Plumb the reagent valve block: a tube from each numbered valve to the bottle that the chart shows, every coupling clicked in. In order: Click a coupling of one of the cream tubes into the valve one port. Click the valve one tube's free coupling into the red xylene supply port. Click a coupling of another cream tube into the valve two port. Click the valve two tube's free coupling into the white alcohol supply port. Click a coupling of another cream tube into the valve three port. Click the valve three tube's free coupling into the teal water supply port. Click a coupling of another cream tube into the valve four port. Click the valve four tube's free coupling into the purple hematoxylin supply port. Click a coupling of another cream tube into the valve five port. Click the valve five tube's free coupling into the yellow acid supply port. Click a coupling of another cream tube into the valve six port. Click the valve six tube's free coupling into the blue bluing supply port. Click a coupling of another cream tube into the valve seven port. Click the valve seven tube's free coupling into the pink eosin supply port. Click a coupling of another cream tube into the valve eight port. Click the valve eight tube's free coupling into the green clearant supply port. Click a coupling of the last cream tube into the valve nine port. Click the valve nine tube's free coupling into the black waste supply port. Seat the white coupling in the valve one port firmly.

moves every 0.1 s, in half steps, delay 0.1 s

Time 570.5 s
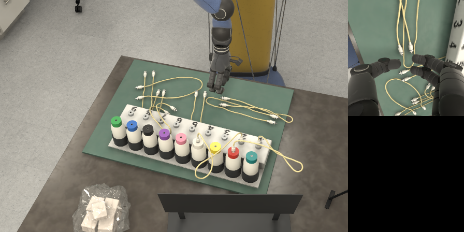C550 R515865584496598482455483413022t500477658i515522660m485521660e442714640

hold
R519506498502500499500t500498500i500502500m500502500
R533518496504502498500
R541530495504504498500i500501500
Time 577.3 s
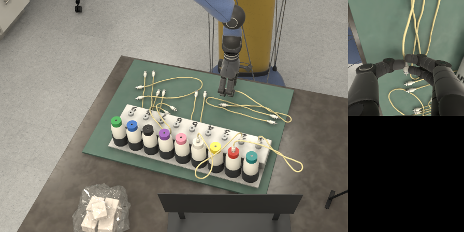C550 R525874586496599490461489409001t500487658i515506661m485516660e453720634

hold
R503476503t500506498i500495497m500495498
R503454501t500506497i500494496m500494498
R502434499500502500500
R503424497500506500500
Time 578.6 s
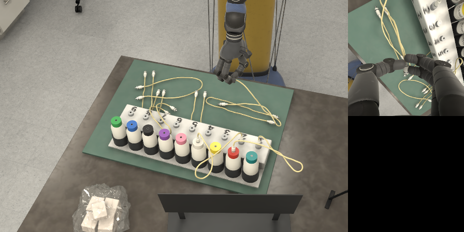C550 R525843573493596473421478443000t500488658i515505661m485515660e450705641

R497496464460526493500
R498502461457526492500
R498506461457524491500
R498506460458524488500e484566479
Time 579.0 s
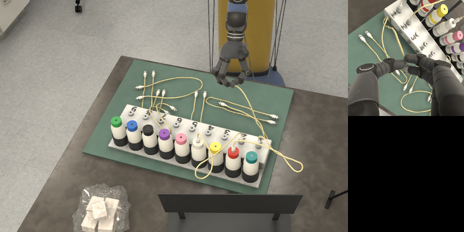C550 R525842563489584447410469470000t500488658i515505661m485515660e451707639

R496508460457524486500e481578476
R493514459456522484500t500513492e499566477
R495514459456520484500
R496514460456520484500e501588473
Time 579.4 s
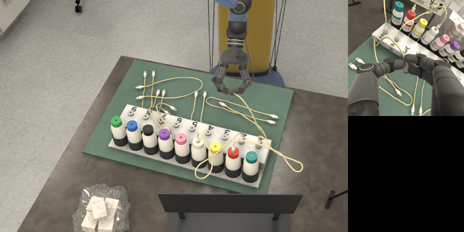C550 R523844553486566426404474495000t500488658i515505661m485515660e450720635

R494518461454520485500e491610475
R492524462453518483500e500610476
R492524462453516483500
R493522464454516485500
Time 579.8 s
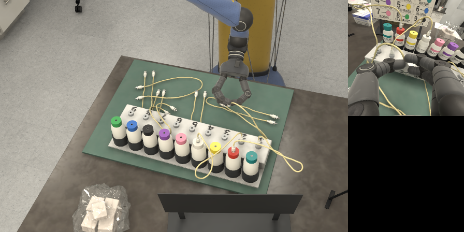C550 R522847543481542411402489516000t500488658i515505661m485515660e451739629

R494526466456514489500
R492528466457512491500
R490530461463508494500
R488530457472504497500
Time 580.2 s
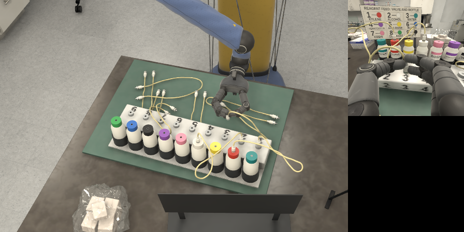C550 R519852533474516405404506527000t500488658i515505661m485515660e454760626

R491520458
R492512466496500500500
R494502481
hold
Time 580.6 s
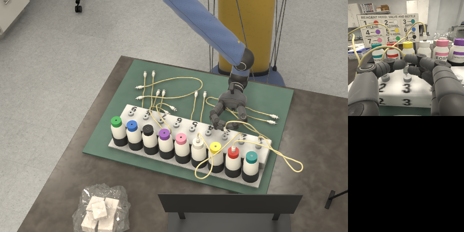C550 R516857524472504404405512528000t500488658i515505661m485515660e467758622

R502498504t500512493i500489493m500490495
Rt500508495i500492495m500493497
Rt500506497i500494496m500495498
hold
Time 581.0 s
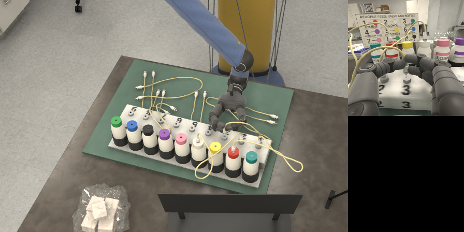C550 R516857523472504404405512528000t500488658i515505661m485515660e468758622

R503498503503500503500
R503502503507500506500
R503504503507500506500
R503506501
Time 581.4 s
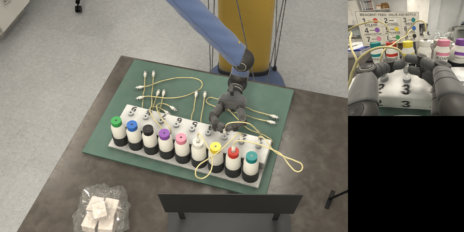C550 R516858523472506404404509528001t500487658i515506661m485515660e468757622

R502506499503502501500
R501506497
R499508498500500500500
R502512499t500507496i500493495m500493497
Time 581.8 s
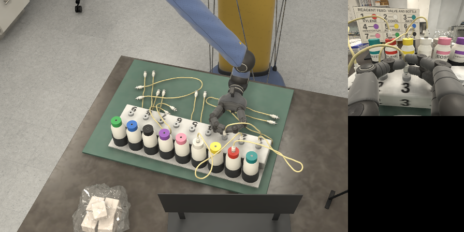C550 R516859522471508405405507529001t500487659i515506661m485515660e469758622

R503516501502500499500t500508495i500492495m500492497
R500522500508500499500t500510494i500491494m500491496
R500524500508500499500t500511494i500490494m500490496
R503522501t500512493i500489493m500489495
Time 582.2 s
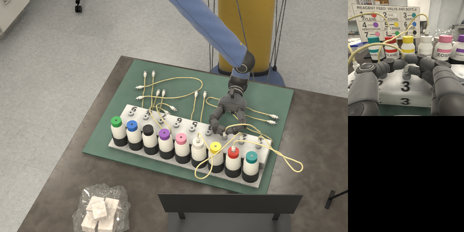C550 R516862522472510405405507529000t500487658i515506661m485515660e471757621

R501522502502500499500t500513492i500488492m500488494
hold
R501516502
R501506502498500501500m500488495
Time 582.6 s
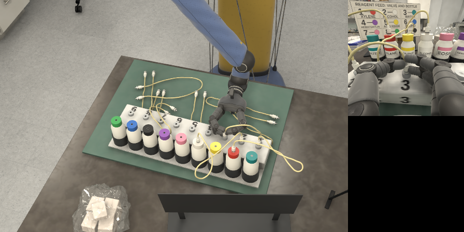C550 R516862522472512405405507529000t500488658i515505660m485515660e472756621

R501502502496500502500
hold
R503502501
hold
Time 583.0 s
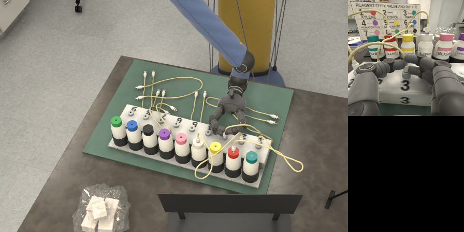C550 R516862522472511405405507529000t500488658i515505660m485515659e471756621

hold
R503500501t500511494i500491494m500490496
Rt500503497i500501497m500496498
Rt500493500i500512499m500504500
Rt500489501i500515500m500506501
Rt500489502i500515500m500506501
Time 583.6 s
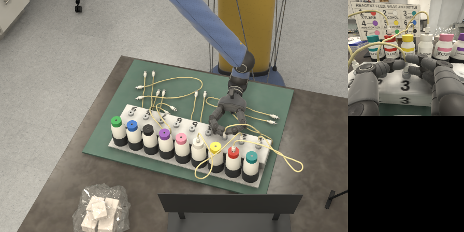C550 R516862522472511405405507529004t500486657i515509660m485516659e471756621

Ri500508501m500505501
Rt500498500i500502500
R503496507t500498500i500501500m500502500
R508494523t500499500i500501500
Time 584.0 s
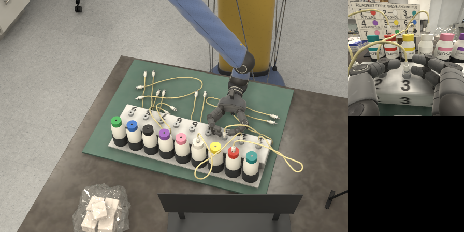C550 R516862522472510405405507529024t500476659i515522660m485522660e471757621

R512492538
R517488554
R522484567501500502500
R524478581507496512500
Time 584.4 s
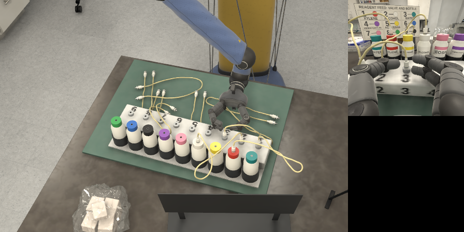C550 R518861529472511405405507529026t500475659i515523660m485523660e463763623

R523472588515492524500e412580538
R520468581527484527500e426516535
R514472568538478527500e445444519
R513472555543474525500e455394513
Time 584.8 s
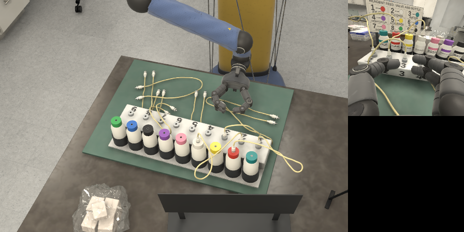C550 R522856546476521405403490522026t500475659i515523660m485523660e442779632

R512480552546474521500e467376510
R508480549546472521500e471370515
R504480544547470523500e466388521
R499484542550470524500e462422528
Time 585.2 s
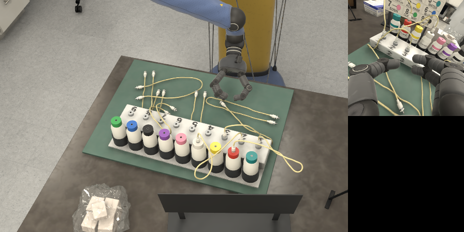C550 R523852557488547413405470497026t500475659i515523660m485523660e434758635

R496486541550472524500e471440524
R493492538549472522500e476450521
R493494534549472518500e486452517
R494500531551480513500e500452509
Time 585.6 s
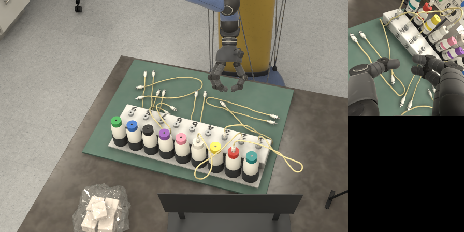C550 R522851566493573432416459465026t500475659i515523660m485524660e429743640

R491504530551488506500e506464504
R490508528550496500500
R489512524551502497500
R490514517548504494500
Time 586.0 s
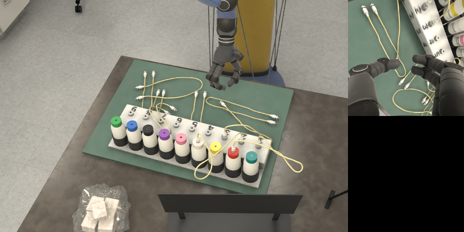C550 R519853574495592461422472444026t500475659i515523660m485524660e429735641

R491520515545506493500e520502487
R492530512536504493500e525494487
R493538509528502494500e519510488
R495540509516502497500e509526490
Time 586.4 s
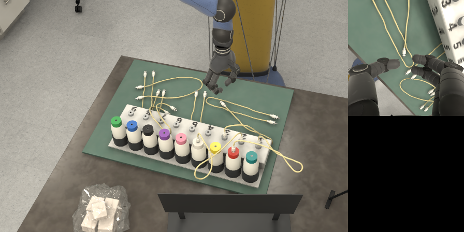C550 R517858577499600492420494441026t500475659i515523660m485524660e433735639

R497534503e505528491
R499520503e502520495
Re501510497
hold
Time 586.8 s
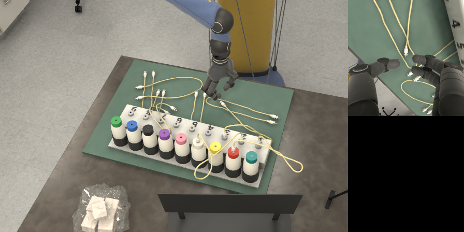C550 R515866578500600500419500441026t500475659i515523660m485524660e434740637

hold
R507506495498508501500
R510514489498516501500
R511518486497522503500
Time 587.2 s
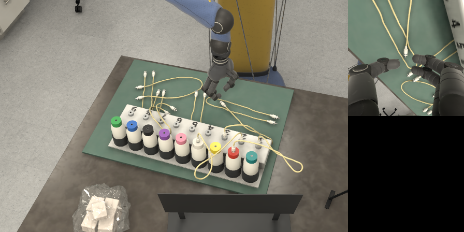C550 R516867577499600499417499445026t500475659i515523660m485524660e435741636

R511518486495526504500
R510520489495528504500
R508522492495526504500
R507528495495520504500
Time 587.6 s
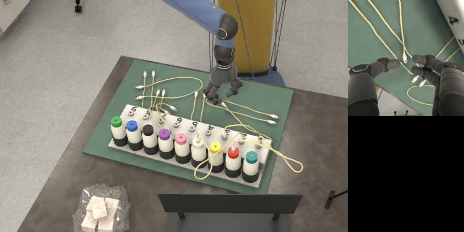C550 R518871574497600497408496460026t500475659i515523660m485524660e438744634

R506534498497512503500
R504532498
R503526501
R502520504
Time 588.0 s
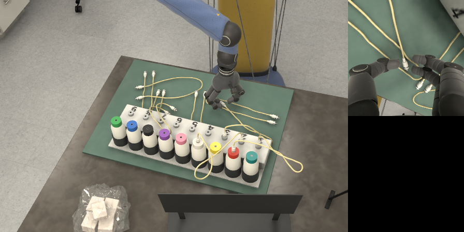C550 R518880573494600496405493470026t500475659i515523660m485524660e442750632

R502516504t500505500i500496500m500496500
R503514501t500506500i500495500m500495500
R503512501i500495500m500495500
R503508501t500500499i500495500m500499500
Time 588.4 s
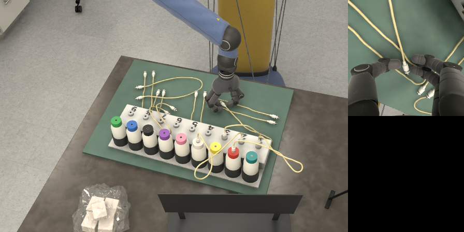C550 R518883573494600496405493470020t500478659i515520660m485521660e442752632

Rt500498500i500495500
Ri500495500
Ri500495500m500500501
Ri500495500m500500501
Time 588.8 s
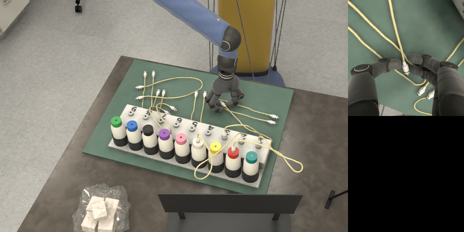C550 R518883573494600496405493470018t500478658i515515660m485521659e442752631

Ri500495500
R503504503i500495500
Ri500495500
Ri500495500
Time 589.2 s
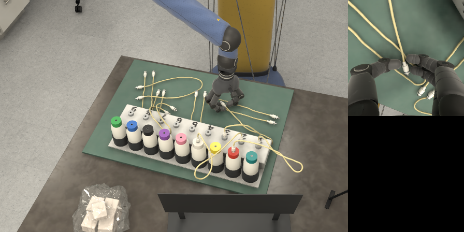C550 R518883573494600496405493470015t500478658i515508660m485522659e442752632

R503502501t500501500i500497499
Rt500505499i500497498m500498500
Rt500509497i500494496m500495498
Rt500511495i500492495m500493497
